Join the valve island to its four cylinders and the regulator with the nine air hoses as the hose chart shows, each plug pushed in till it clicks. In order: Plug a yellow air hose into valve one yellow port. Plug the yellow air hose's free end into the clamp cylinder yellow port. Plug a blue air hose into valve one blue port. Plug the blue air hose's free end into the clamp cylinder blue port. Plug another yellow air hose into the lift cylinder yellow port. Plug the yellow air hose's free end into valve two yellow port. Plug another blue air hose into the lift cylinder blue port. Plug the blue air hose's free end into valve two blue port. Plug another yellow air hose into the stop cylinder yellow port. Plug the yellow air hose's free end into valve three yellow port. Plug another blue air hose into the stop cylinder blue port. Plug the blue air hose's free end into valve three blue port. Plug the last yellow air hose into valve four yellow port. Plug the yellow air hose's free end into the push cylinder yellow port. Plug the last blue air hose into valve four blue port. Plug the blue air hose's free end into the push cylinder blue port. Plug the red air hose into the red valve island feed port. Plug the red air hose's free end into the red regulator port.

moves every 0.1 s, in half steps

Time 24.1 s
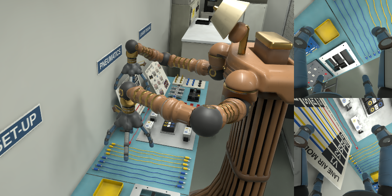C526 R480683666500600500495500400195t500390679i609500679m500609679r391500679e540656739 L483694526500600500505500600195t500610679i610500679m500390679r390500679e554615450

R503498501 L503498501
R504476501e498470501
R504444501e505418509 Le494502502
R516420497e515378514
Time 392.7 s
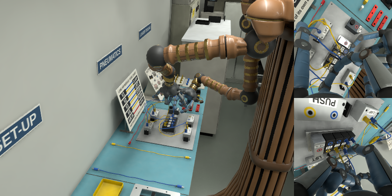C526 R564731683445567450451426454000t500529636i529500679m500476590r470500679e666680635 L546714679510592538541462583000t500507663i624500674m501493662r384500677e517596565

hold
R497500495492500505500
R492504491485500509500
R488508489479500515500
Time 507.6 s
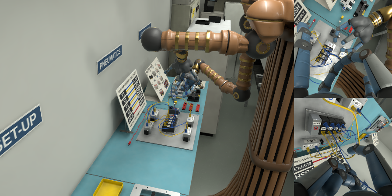C526 R566704693448560439463420453000t500532636i530500678m500477587r471500679e658682649 L564667676513586549545451575000t500507663i623500675m501492662r385500677e510573554

R511466498 L507498493
R511468498e498496508 L507498493497498499500
R512468497500500500500e507494512 L507498493
R524466492e523496511 L509498492
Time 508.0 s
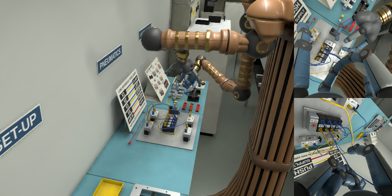C526 R569697693448560439463420453000t500532636i530500678m500477587r470500679e659681650 L565667675513587548543452576000t500507663i623500675m501492662r385500677e510573554

R540466489e539496506 L511500491499498498500
R550464486500502500500e547494504 L513498490497496499500
R561462481499502498500e557492497 L514496489497496499500
R571462477499502498500e565490495 L516496488497496499500
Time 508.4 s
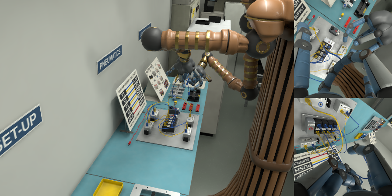C526 R580690690448561440461421453000t500531636i530500678m500477587r471500679e671680650 L568667674513588546541453578000t500507663i623500675m501492662r385500677e510573554

R575462477e571484493 L518498487497496499500
R572462476499500498500e582478499 L518498487496496498500
R559464470499500498500e590472505 L516498488496496498500
R542470465e591468510 L514500489497498499500
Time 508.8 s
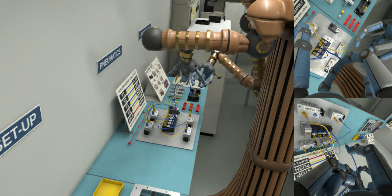C526 R594682684448562441460422453000t500532636i530500678m500477587r471500679e690675650 L571667671512589545538454580000t500507663i623500675m501492662r385500677e511573555

R513482464498500501500e571472515 L513500490497498499500
R489494467e545480519 L509498492497498499500
R486500478e520492513 L506498494
L504498495500498500500
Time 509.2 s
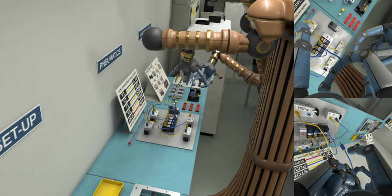C526 R593681679448562440460421453000t500531636i530500678m500477587r471500679e701670653 L572667670512589543537455581000t500507663i623500675m501492662r385500677e511573556

L504498495
L505498497500500500500
hold
hold
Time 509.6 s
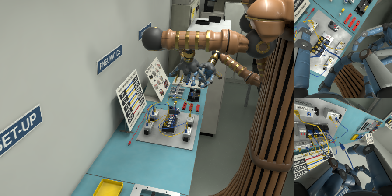C526 R593681679448561440460421453000t500532636i530500678m500477587r471500679e701670653 L573667670512589543536455582000t500507663i623500675m501492662r385500677e511573556

hold
hold
hold
hold
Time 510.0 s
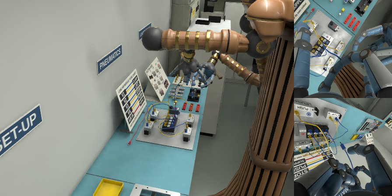C526 R593681679448561440460421453000t500531636i530500678m500477587r471500679e701670653 L573667670512589543536455582000t500507663i623500675m501492662r385500677e511573556

hold
hold
hold
hold
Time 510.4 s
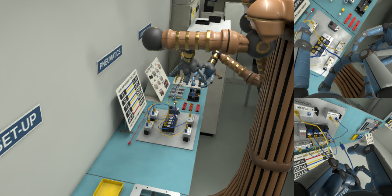C526 R593681679448561440460421453000t500532636i530500678m500477587r471500679e701670653 L573667670512589543537455582000t500507663i623500675m501492662r385500677e511573556

hold
hold
hold
hold
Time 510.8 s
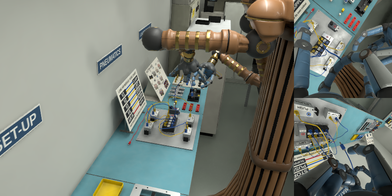C526 R593681679448561440460421453000t500532636i530500678m500477587r471500679e701670653 L573667670512589543537455582000t500507663i623500675m501492662r385500677e511573556

hold
hold
hold
hold
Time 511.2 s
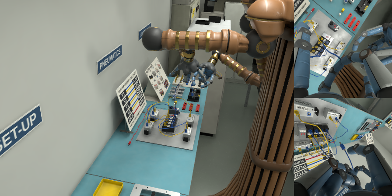C526 R593681679448561440460421453000t500532636i530500678m500477587r471500679e701670653 L573667670512589543537455582000t500507663i623500675m501492662r385500677e511573556

R492508486501500494500e507496519
R481520477501500490500e515490535
R473526472500500488500e515488543
R473526472500502488500e509490544
